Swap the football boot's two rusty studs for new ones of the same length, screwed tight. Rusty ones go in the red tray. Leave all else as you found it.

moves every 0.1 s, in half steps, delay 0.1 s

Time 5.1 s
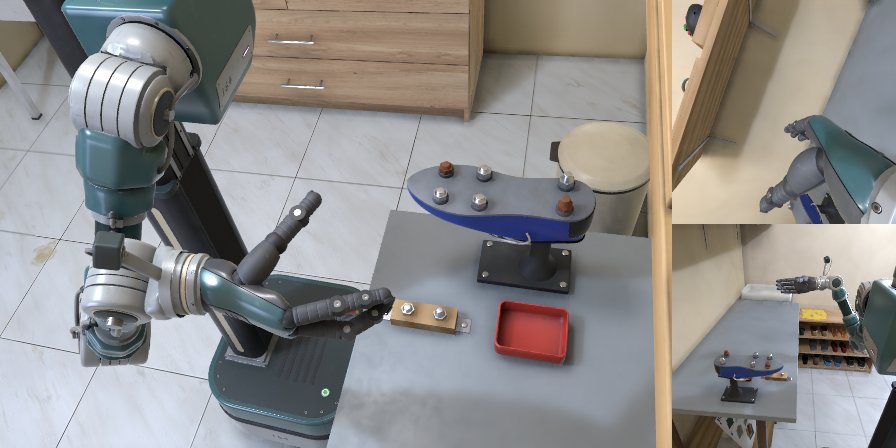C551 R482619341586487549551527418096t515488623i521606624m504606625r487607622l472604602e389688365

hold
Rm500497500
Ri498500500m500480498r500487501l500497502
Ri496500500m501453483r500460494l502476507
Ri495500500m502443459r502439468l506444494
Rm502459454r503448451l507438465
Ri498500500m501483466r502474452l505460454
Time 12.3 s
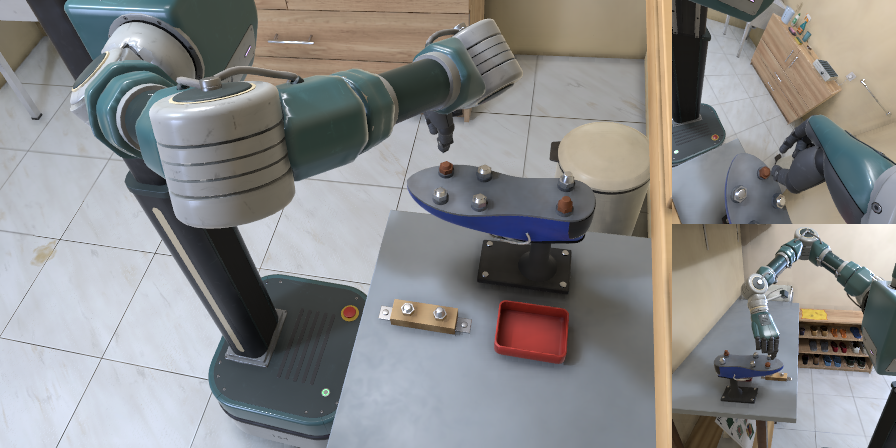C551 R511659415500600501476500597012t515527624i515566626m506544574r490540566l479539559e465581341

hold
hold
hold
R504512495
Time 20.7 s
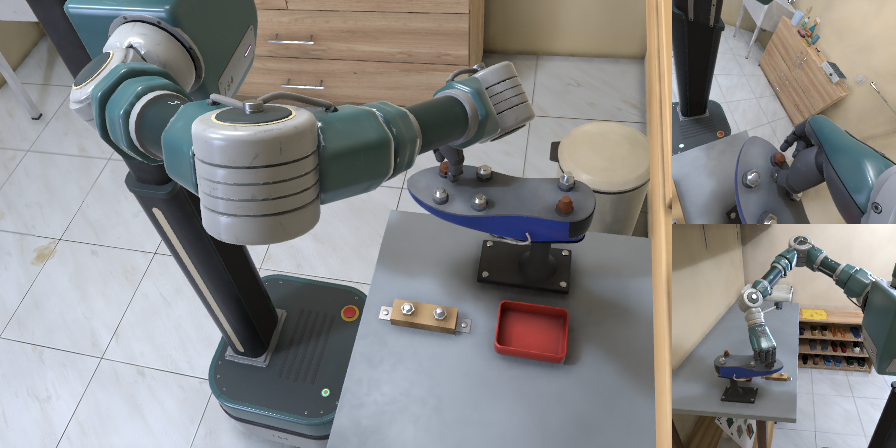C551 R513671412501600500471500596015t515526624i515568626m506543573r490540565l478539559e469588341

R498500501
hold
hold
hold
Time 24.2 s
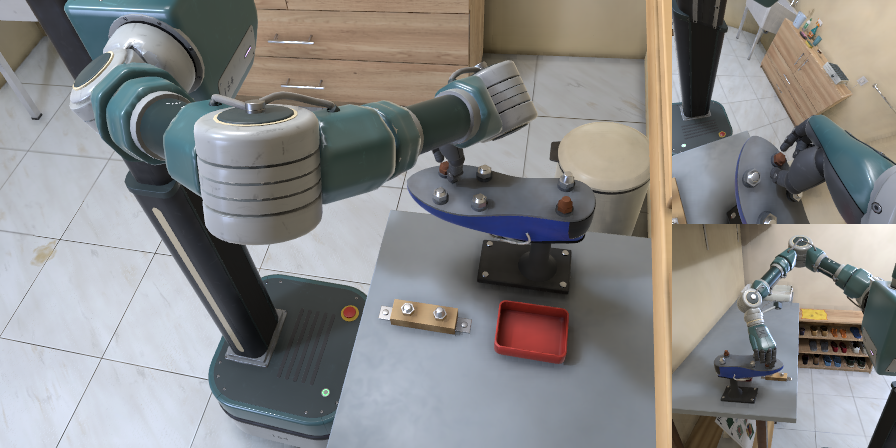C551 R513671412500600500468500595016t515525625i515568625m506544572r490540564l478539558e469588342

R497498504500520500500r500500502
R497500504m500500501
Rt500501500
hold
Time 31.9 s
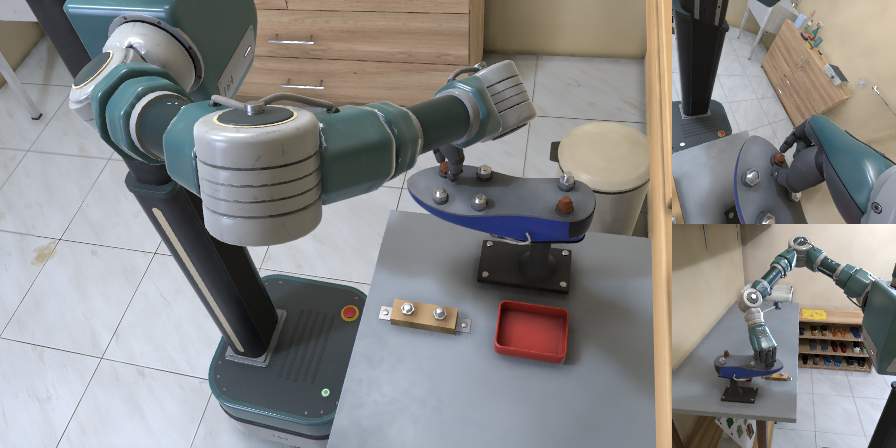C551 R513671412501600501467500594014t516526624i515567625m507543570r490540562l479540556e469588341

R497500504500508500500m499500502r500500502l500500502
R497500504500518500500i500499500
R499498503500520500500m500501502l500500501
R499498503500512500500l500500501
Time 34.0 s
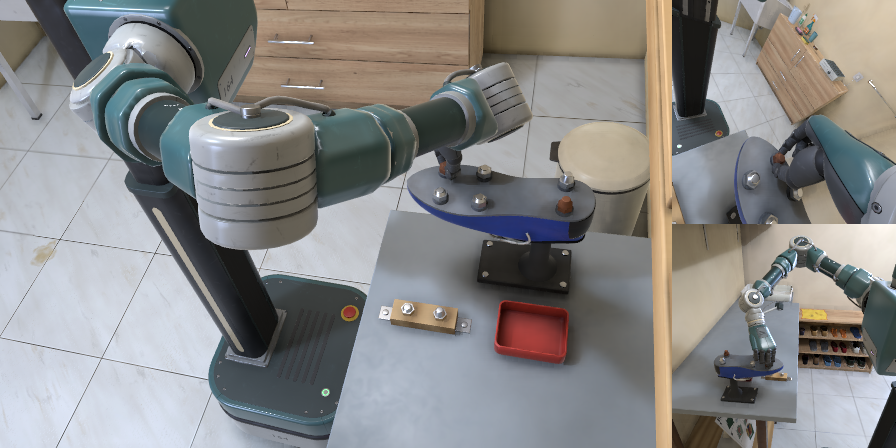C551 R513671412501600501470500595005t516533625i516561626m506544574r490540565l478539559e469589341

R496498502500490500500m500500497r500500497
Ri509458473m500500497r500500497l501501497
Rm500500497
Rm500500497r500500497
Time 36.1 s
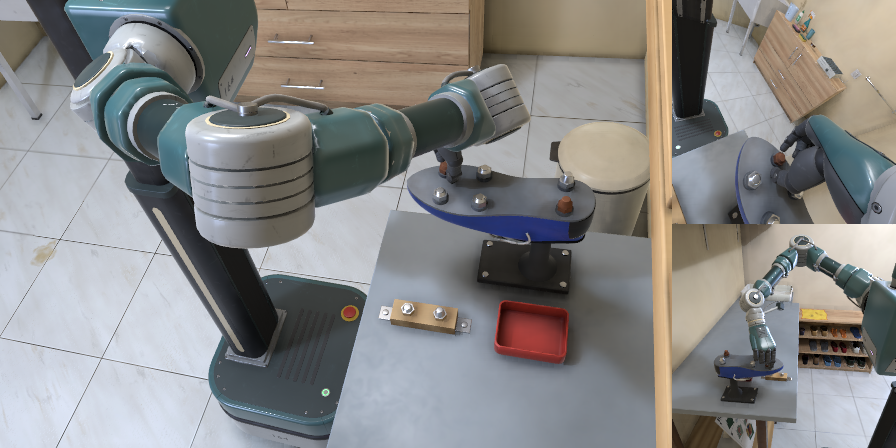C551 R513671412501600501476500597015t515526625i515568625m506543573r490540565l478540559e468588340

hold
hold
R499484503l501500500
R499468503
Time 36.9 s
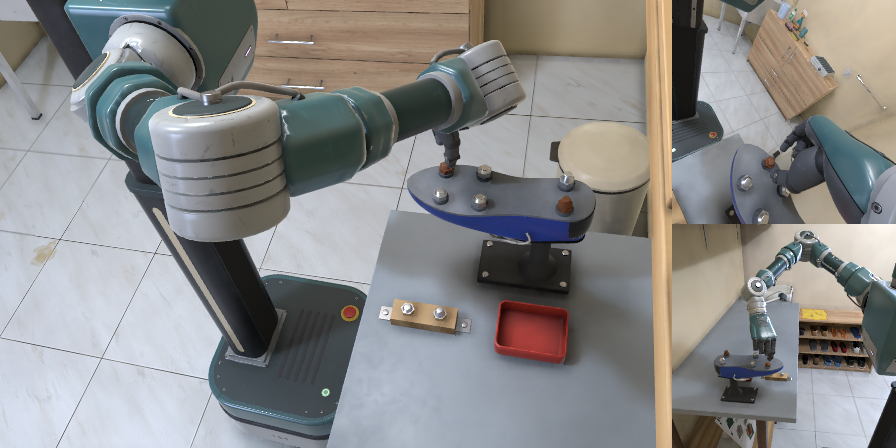C551 R513660411503600502479499598015t515526625i515568625m506543574r490540566l479539559e463583339

R470428457519512467500e382504434
R463442445524514460500e359520428
R461462441524516455500
R464478447521516459500
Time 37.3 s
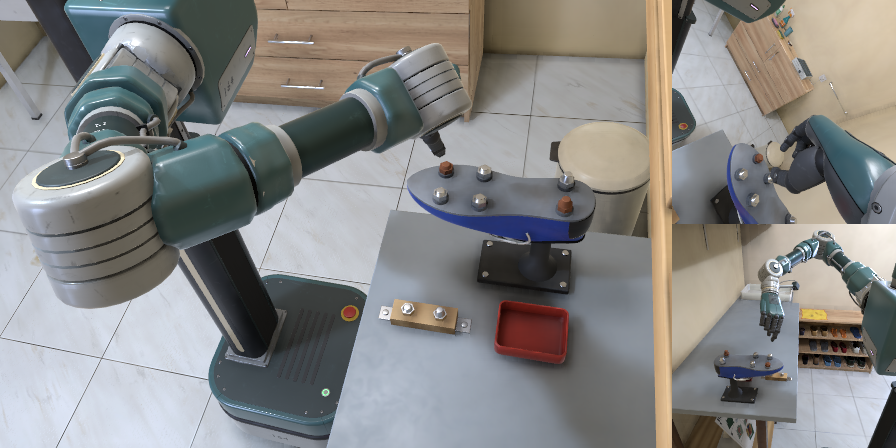C551 R508647402527595514486490598015t515526625i515568625m506543574r490540566l479539559e441583328

R470492457517512464500
R476498465512510471500
R482500476506508478500
R486500483503506485500
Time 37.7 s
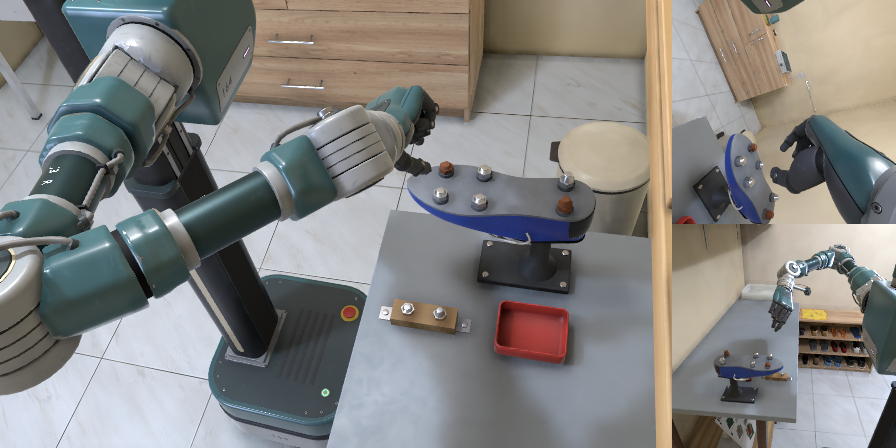C551 R503645394551584520491482598015t515526625i515568625m506543574r490540566l479539559e417597319

R493500490502502492500
hold
R499500503500500500500
hold
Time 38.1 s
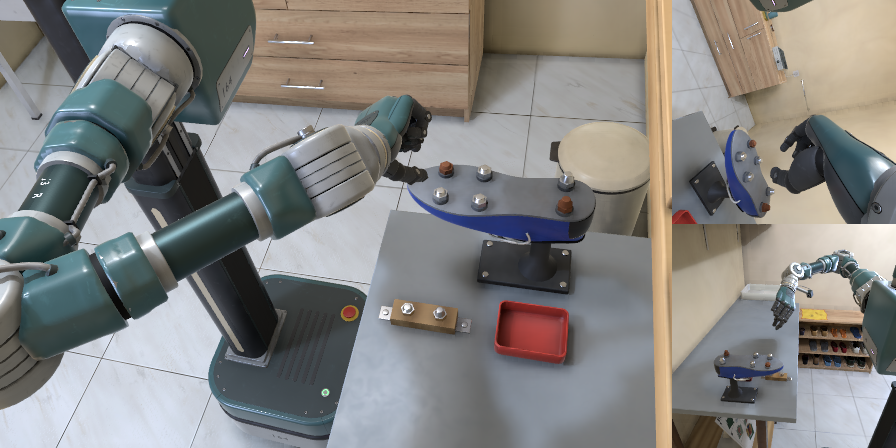C551 R502645391555581520492481598015t515526625i515568625m506543574r490540566l479539559e410602318

hold
hold
R499498498
R499498494500502500500
R499500489501504502500
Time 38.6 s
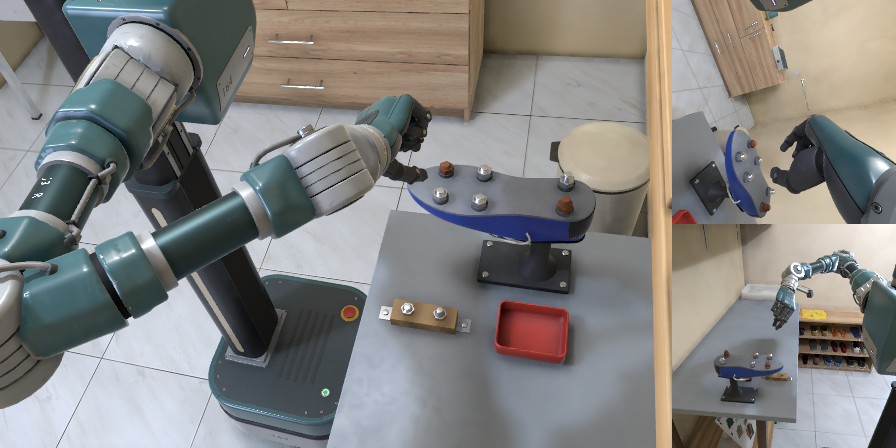C551 R502645391555581520492481598015t515526625i515568625m506543574r490540566l479539559e410602318

R499500485499506503500
R498500479499508503500
R497500474501510502500e473514501
R495502471502512504500e471514502
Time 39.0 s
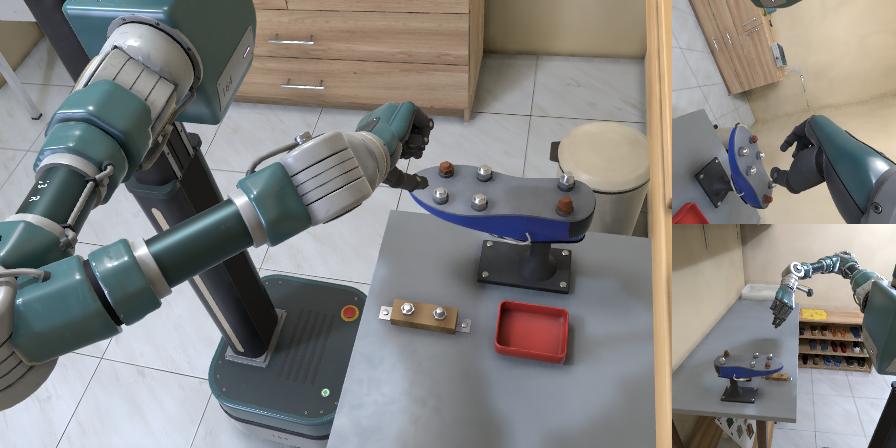C551 R502645388555582518496481598015t515526625i515568625m506543574r490540566l479539559e408604318

R496500468503512505500e470520500
R495502466505512504500e470524503
R495504466506512506500
R495504466507512505500
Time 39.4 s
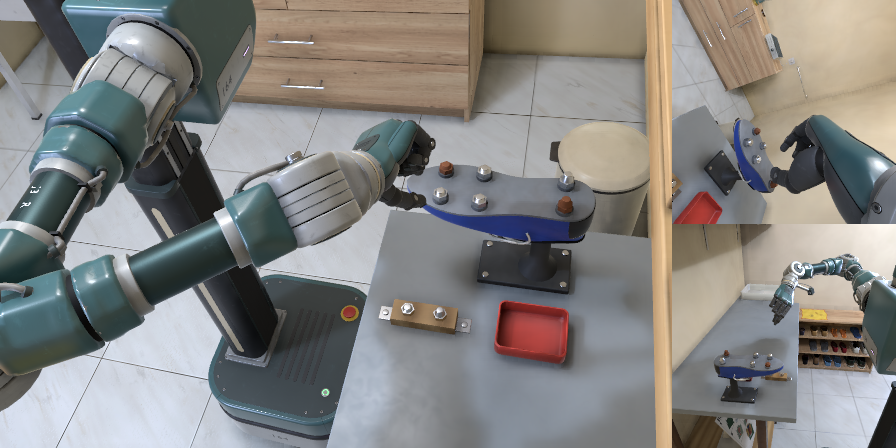C551 R501645381554583516505478598015t515526625i515568625m506543574r490540566l479539559e402607319

R495508469508512507500
R495510471510512506500
R496512475511510508500
R497514481514510509500
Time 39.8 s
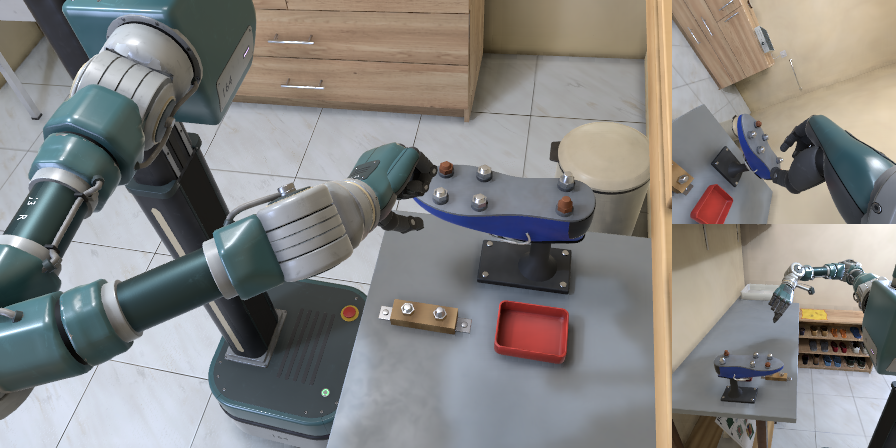C551 R500647374552584517513473595015t515526625i515568625m506543574r490540566l479539559e398615319

R499516489514508509500
R502516499514504509500
R507516508515500508500
R511516517515496508500
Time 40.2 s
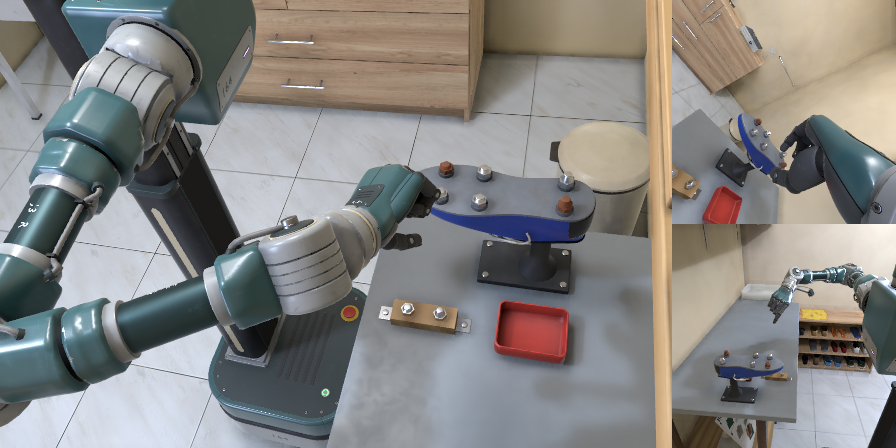C551 R500650371548585522520465591015t515526625i515568625m506543574r490540566l479539559e396618319

R513518525515494510500e550390500
R515516533513490511500
R520512537510490510500
R520514550510486510500
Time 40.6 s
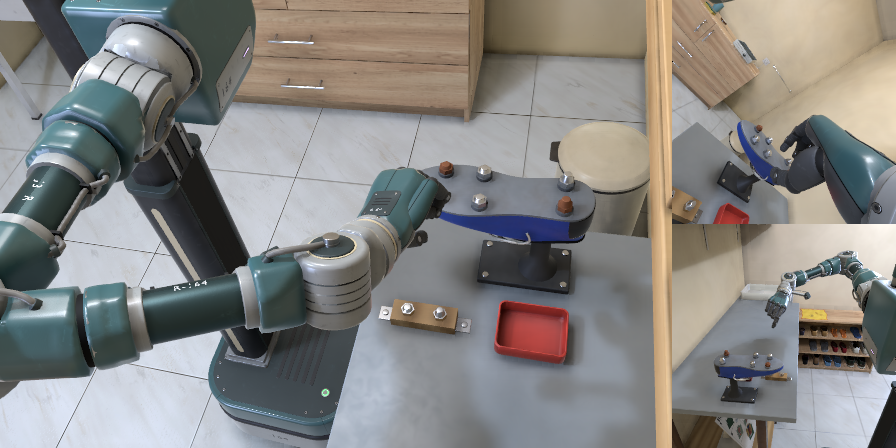C551 R502653375541585533519457588015t515526625i515568625m506543574r490540566l479539559e405601319

R521508555505482509500
R519504560503480510500e584468512
R519502565499478510500e586472517
R519502565496478509500e583478519
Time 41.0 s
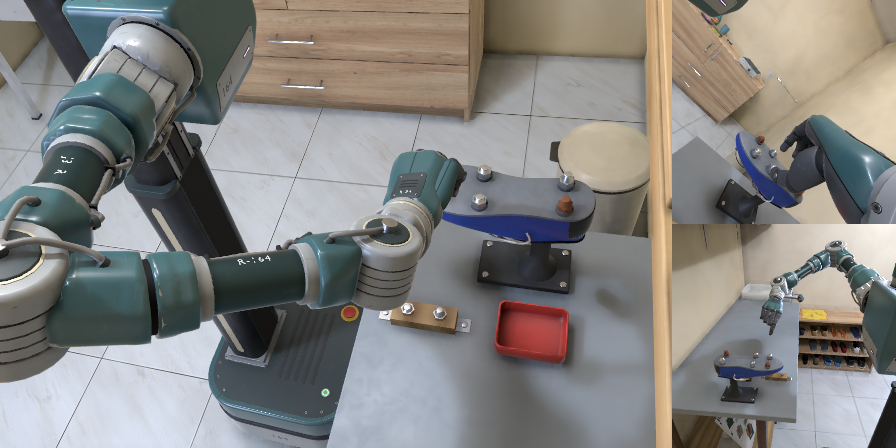C551 R506656385531586541512454588015t515526625i515568625m506543574r490540566l479539559e422592321

R516500564491476509500
R512498560490476510500e577474529
R510498556484478509500
R508498553481480508500e564476534
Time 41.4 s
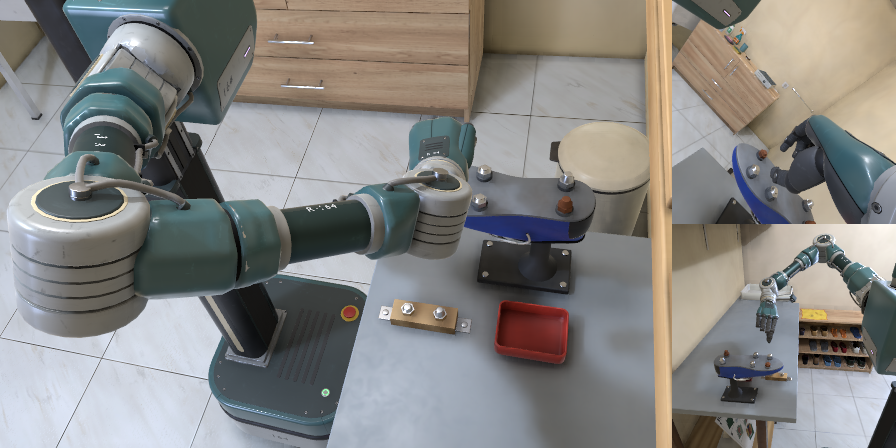C551 R510656398518590540500459591015t515526625i515568625m506543574r490540566l479539559e439586326

R508498548481480506500
R507500542479482507500e553482535
R506500536478484505500
R503500530478486505500
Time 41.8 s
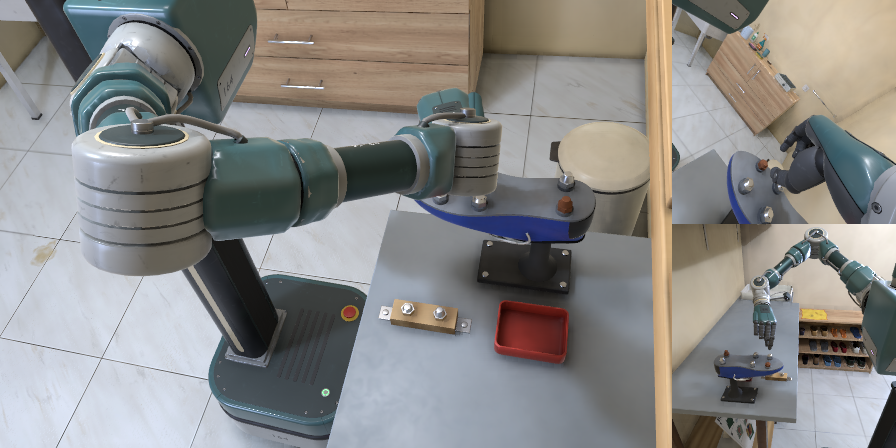C551 R512656406508595530489471595015t515526625i515568625m506543574r490540566l479539559e451581333

R503498523477488503500e535476536
R503498519477490503500
R501500515479490502500
R502500512480492502500
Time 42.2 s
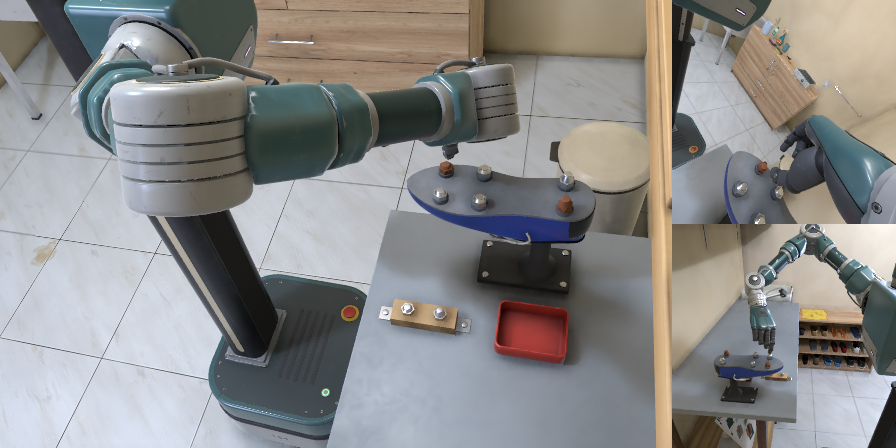C551 R512656411502599515482485597015t515526625i515568625m506543574r490540566l479539559e459576341

R503498510483494502500
R503498505487496500500
R501498502489498501500
R499500503493498499500
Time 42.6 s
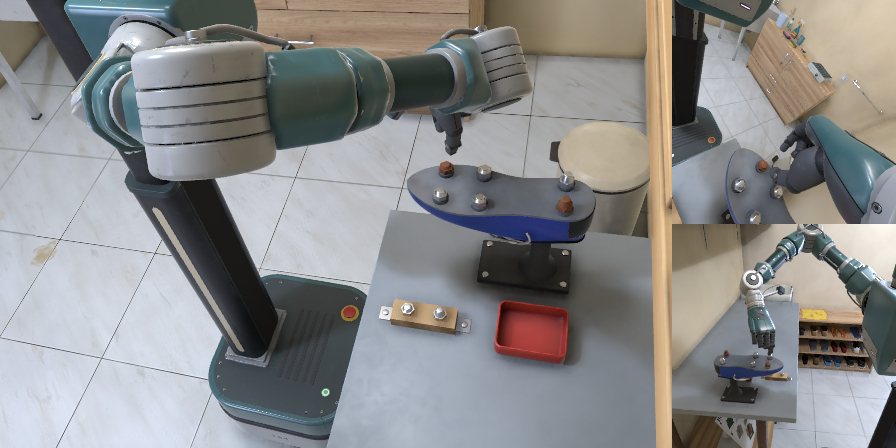C551 R513656412500600504477497597015t515526625i515568625m506543574r490540566l479539559e463574345

hold
hold
hold
hold
hold
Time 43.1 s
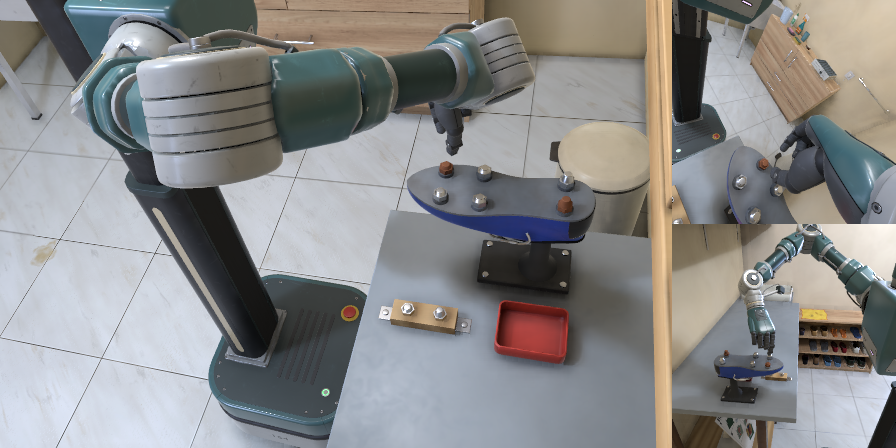C551 R513656412501600501476500597015t515526625i515568625m506543574r490540566l479539559e463575344

R497498504
R497500506498500501500
hold
hold
R497498504
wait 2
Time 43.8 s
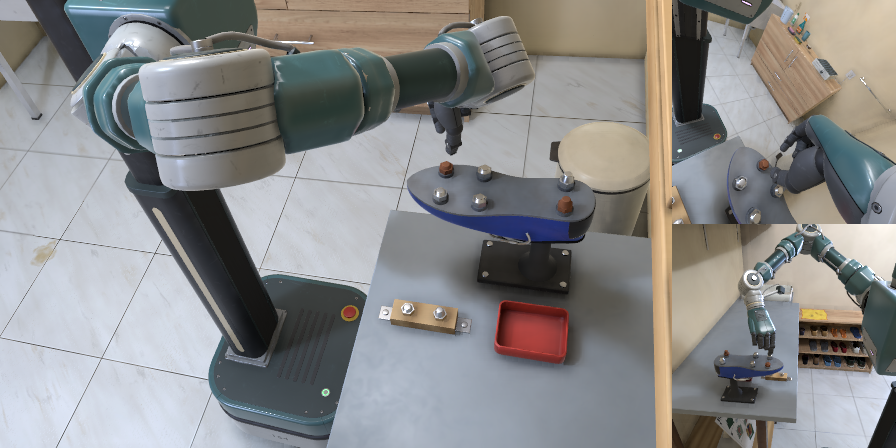C551 R513656412500600500476500597015t515526625i515568625m506543574r490540566l479539559e464575344

hold
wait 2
R498500501e500518487
R498498496
R494494485499504498500
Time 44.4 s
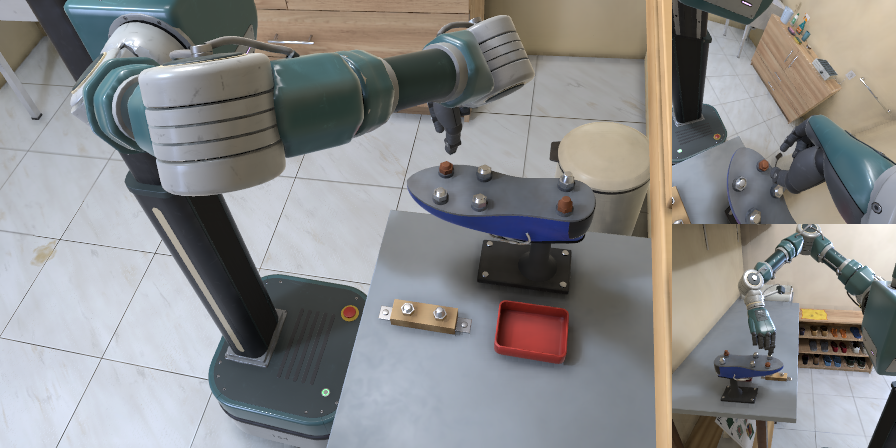C551 R513656412500600500476500597015t515526625i515568625m506543574r490540566l479539559e464576344

R491490471498506496500
R484486458498508496500
R479482445500510496500e445504461
R475478436500512496500e432508455
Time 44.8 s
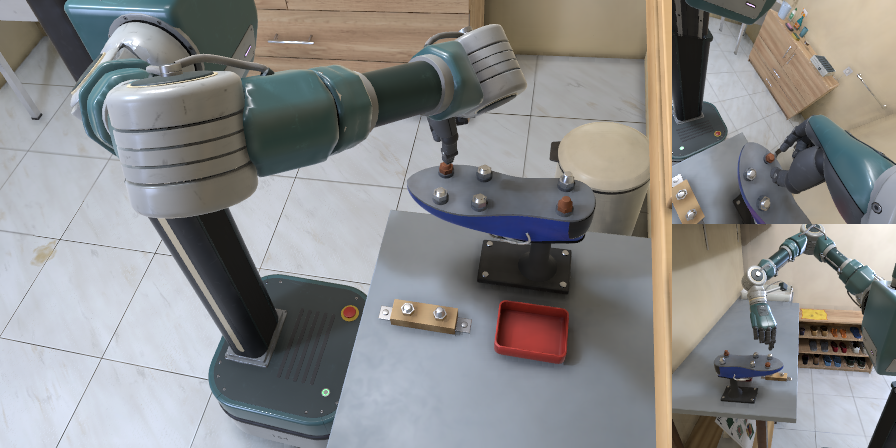C551 R511654405502600499480501598015t515526625i515568625m506543574r490540566l479539559e458576340

R467478431500512496500e422512451
R460478431501514493500e412516454
R455480433503514494500e402524453
R448484437503514494500e398536455
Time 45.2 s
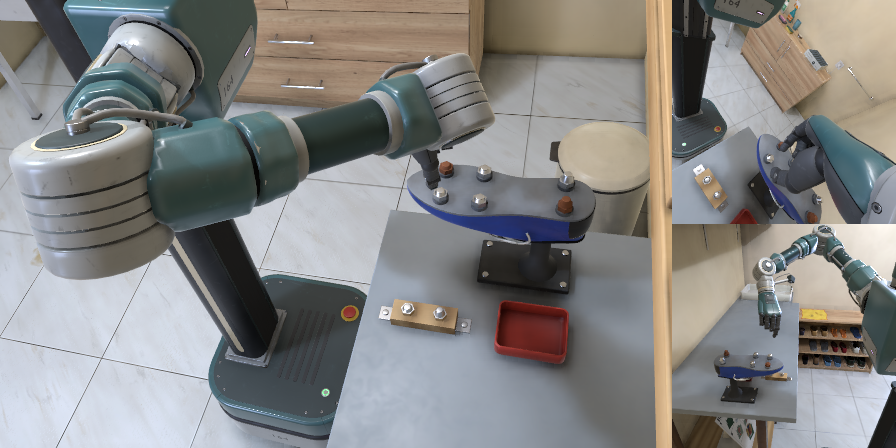C551 R504650391506600500490501599015t515526625i515568625m506543574r490540566l479539559e442578331

R445488444505514493500
R440492453508512493500
R440496464511510492500
R442502477513508491500
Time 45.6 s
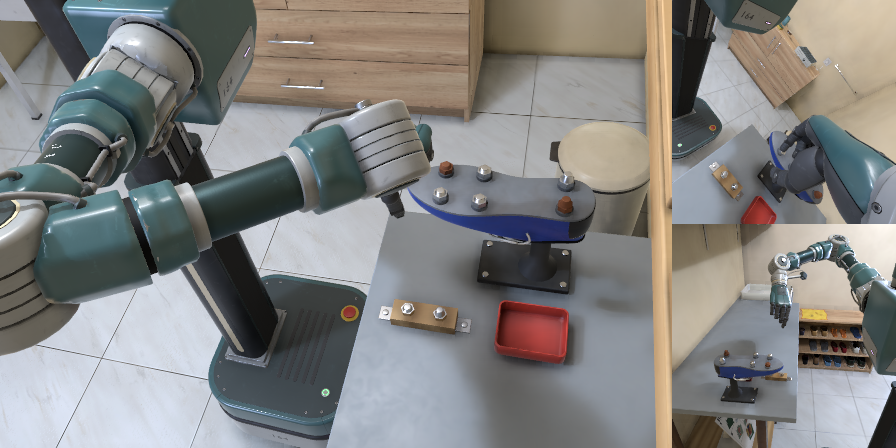C551 R493648380512599504498496600015t515526625i515568625m506543574r490540566l479539559e421587322

R445506491515508490500
R451506502515504490500
R457506512514502488500
R462508518514500488500
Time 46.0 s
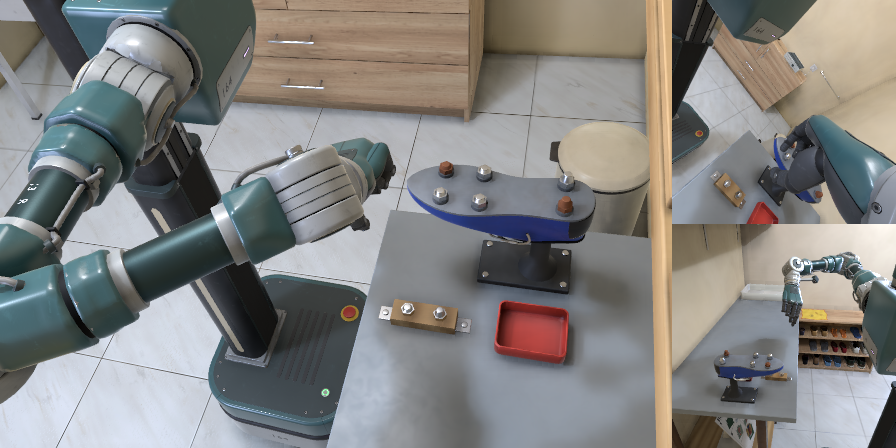C551 R483649378520597514502485599015t515526625i515568625m506543574r490540566l479539559e403605319

R468508524514500488500e456596510
R474506528514498488500e471594513
R480504531512496489500e483588514
R485502531510496490500e488580516
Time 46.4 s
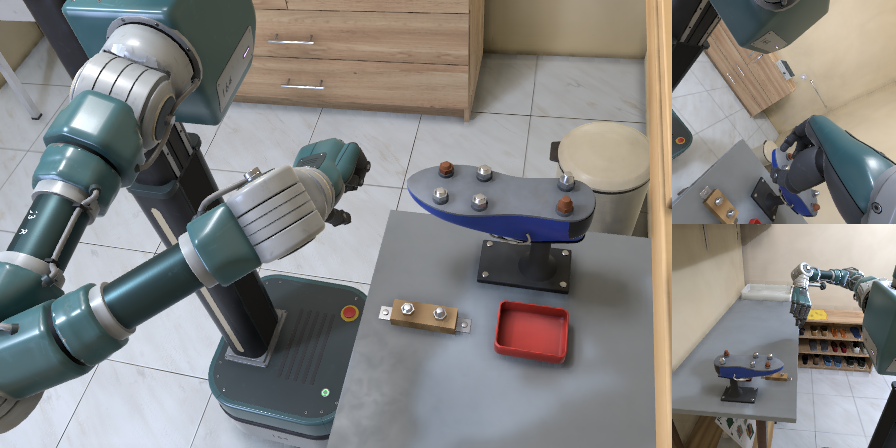C551 R477650383528593523500476597015t515526625i515568625m506543574r490540566l479539559e394623320

R487500527509496491500e490566515
R491500521507498492500e492554515
R493500517504498495500e497540511
hold
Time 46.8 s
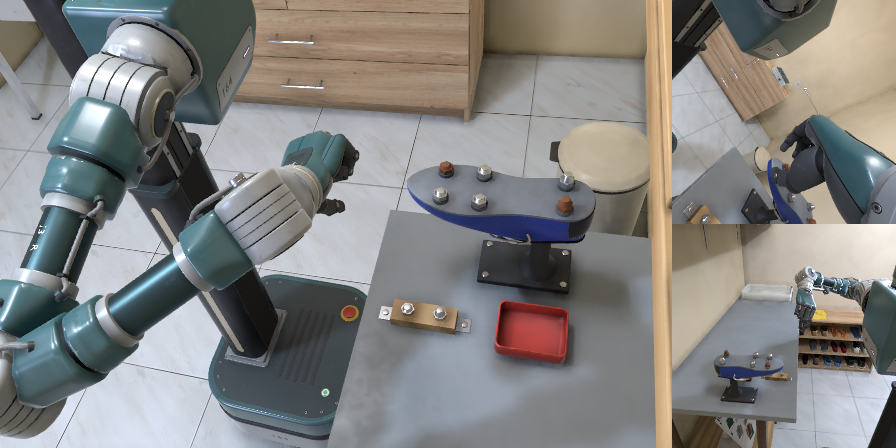C551 R476650388534590529496471595015t515526625i515568625m506543574r490540566l479539559e392636323

hold
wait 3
R501498502
R503498501
R503498501
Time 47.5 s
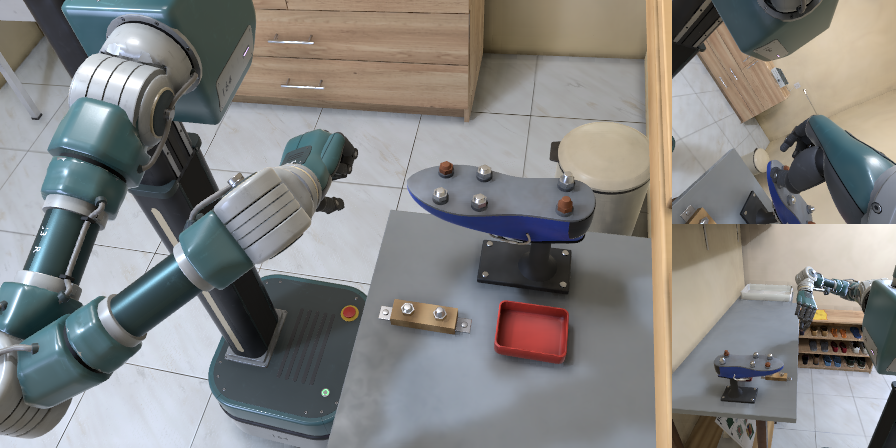C551 R475650389533589530496470595015t515526625i515568625m506543574r490540566l479539559e393638323

hold
hold
R503504505501500493500
R505508509501500488500
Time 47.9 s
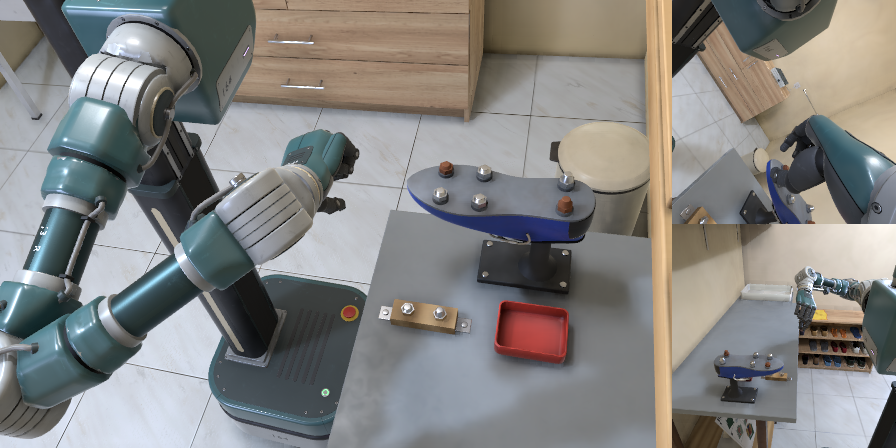C551 R476650388533589530495470595015t515526625i515568625m506543574r490540566l479539559e393637323

R509514513500502484500
R514518517499502482500
R520522525500502479500
R528522530501500481500
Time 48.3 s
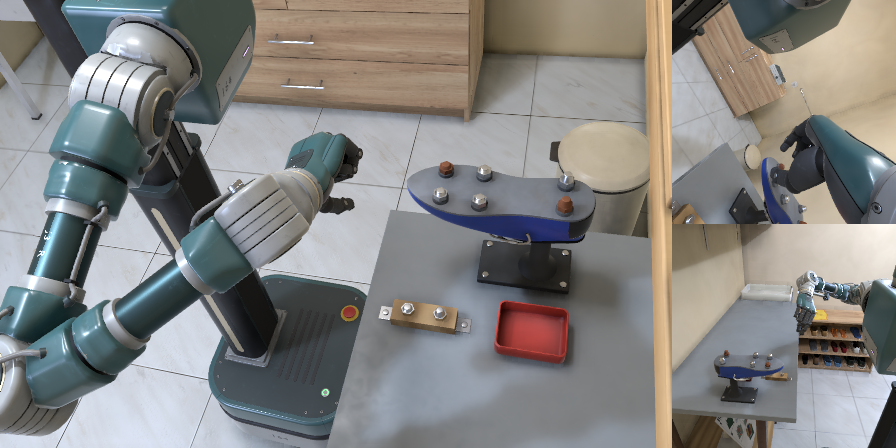C551 R479653391544585530493470595015t515526625i515568625m506543574r490540566l479539559e392642325

R531518531500498487500e517474486
R530512529e528446476
R529508525496498497500e534442475
R528506523497498499500e541466483
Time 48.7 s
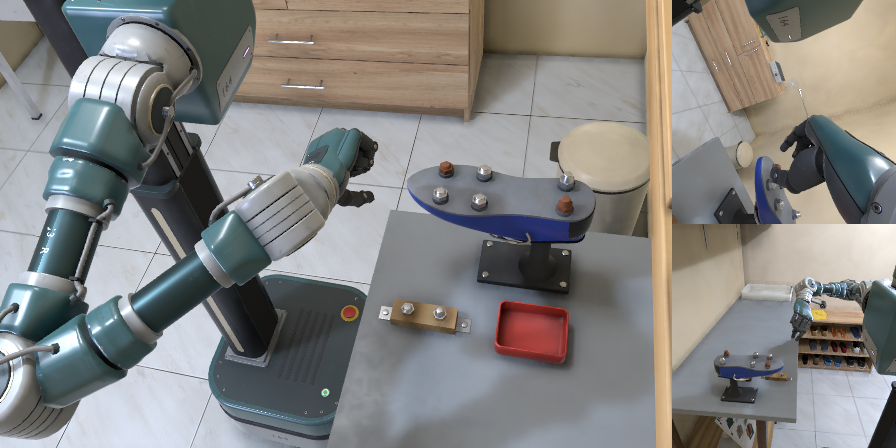C551 R485657396550582530490472595015t515526625i515568625m506543574r490540566l479539559e395638323

R531504524495498503500e559518495
R535502527492496511500e583560505
R539498529490494515500
R542496532487494518500
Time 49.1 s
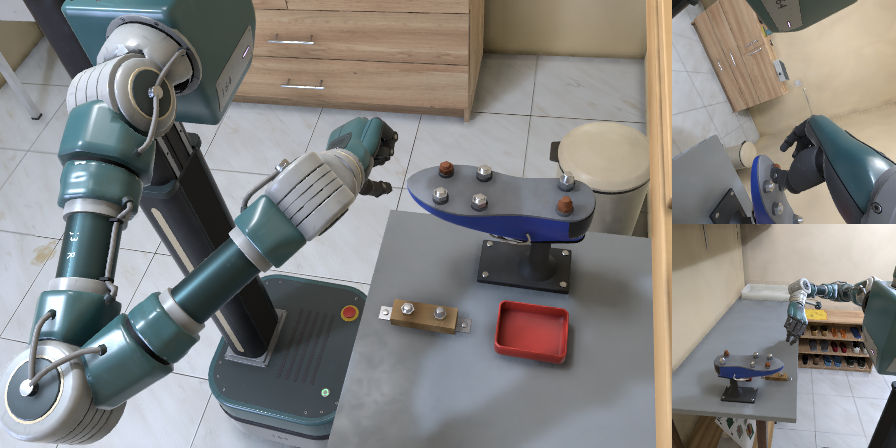C551 R491658400545585527489475596015t515526625i515568625m506543574r490540566l479539559e407640321

R549494535482492526500
R557490538476490531500
R558490537474490532500
R552490533476490531500
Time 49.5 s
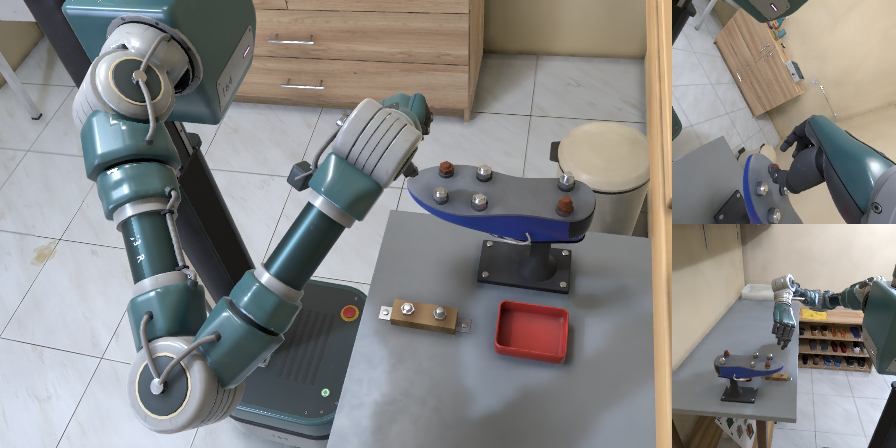C551 R501657406527595518486485598015t515526625i515568625m506543574r490540566l479539559e436649326

R542492527478488528500
R535492522480488522500
R530496518484490517500
R526498515487492514500
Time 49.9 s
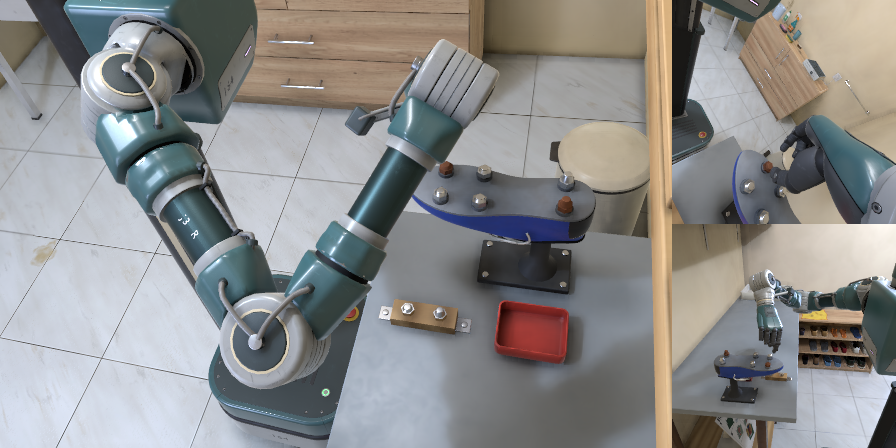C551 R509656411508600505480496598015t515526625i515568625m506543574r490540566l479539559e460646335

R520500512491494509500
R515500510494494506500
hold
R502500504
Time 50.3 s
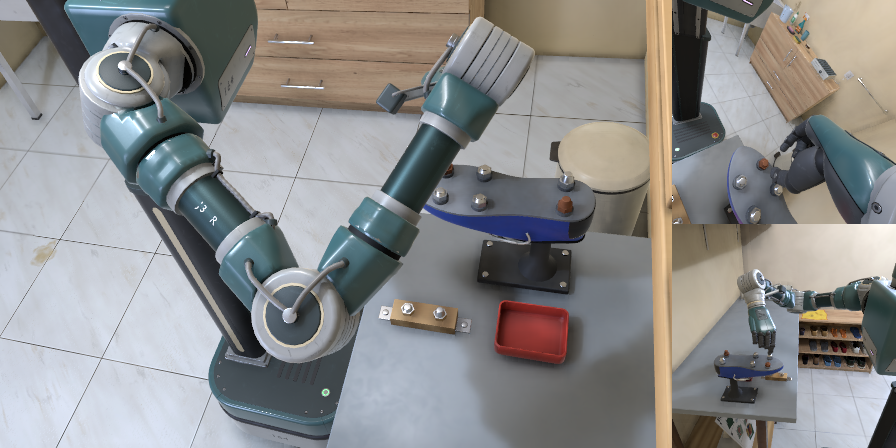C551 R513656412501600500475500597015t515526625i515568625m506543574r490540566l479539559e468644341

R499500503500500500500
hold
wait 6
R497516504
R497536506498498501500
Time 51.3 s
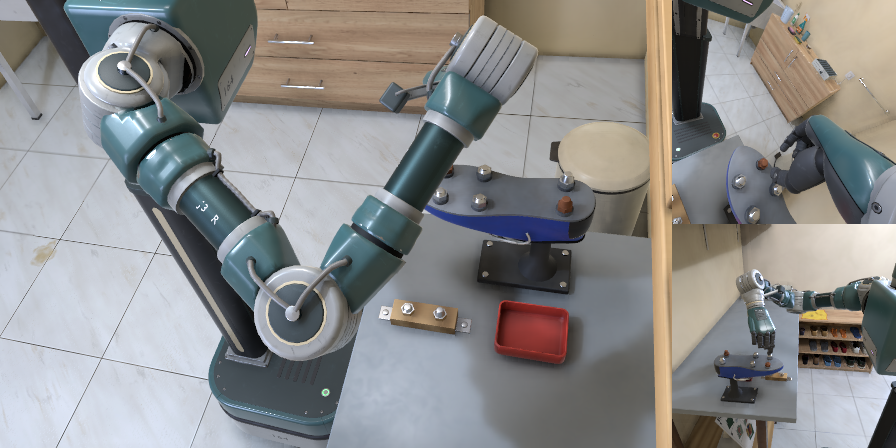C551 R513656412501600500475500597015t515526625i515568625m506543574r490540566l479539559e469644341

R497556506
R498562505
R497556504
R497542504500498500500
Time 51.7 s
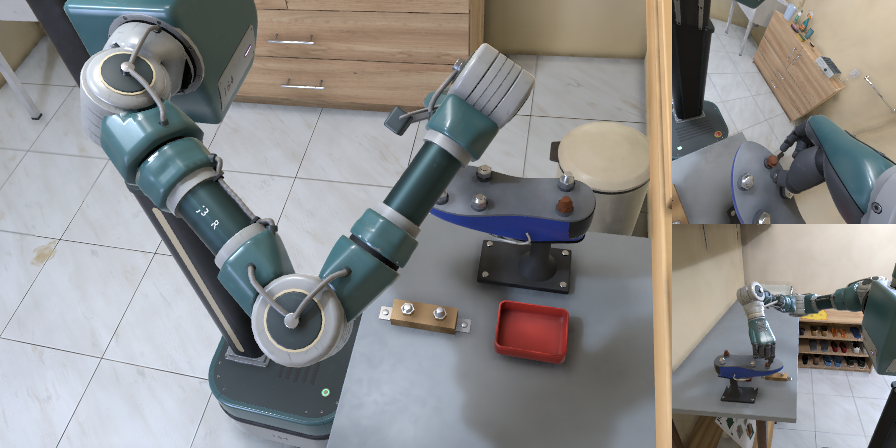C551 R513667413500600500474500597015t515526625i515568625m506543574r490540566l479539559e467648341

R499522503
R499508503
hold
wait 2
R499500503500502500500t500503500i500498500
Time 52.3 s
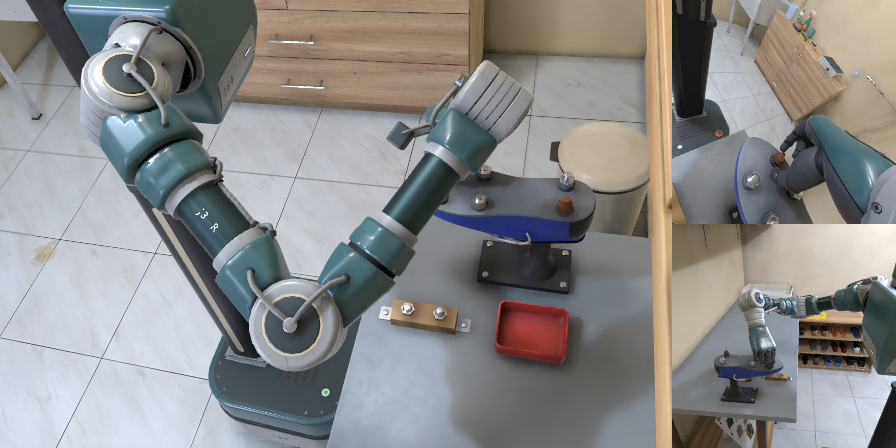C551 R513671413500600500473500596015t515526625i515568625m506543574r490540566l479539559e465650341

Rt500506500i500496500
Ri500496500
Rt500505500i500496500
Rt499505500i500496500
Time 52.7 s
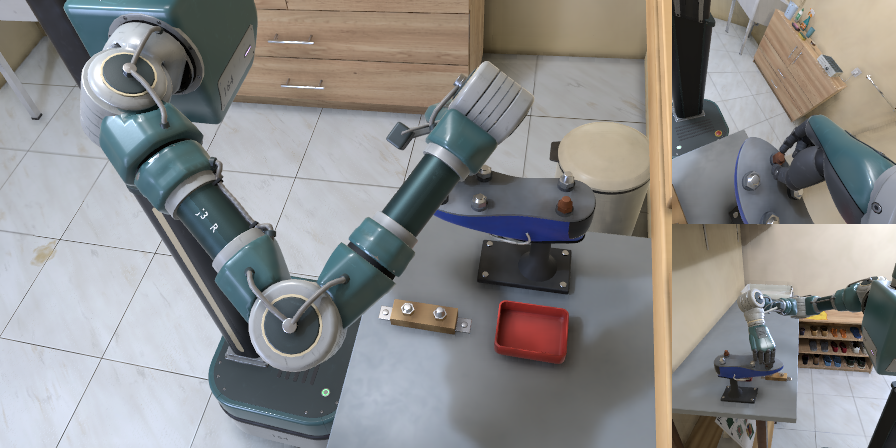C551 R513671413500600500474500597008t516531625i515565625m506543574r490540566l479539559e465650341

R497498504500498500500t499500500i500495500
R497498504500488500500i500495500
R497500504500480500500t501507498i501494499
R499500503500474500500t502521493i503484494m500500498r500500497l500501498
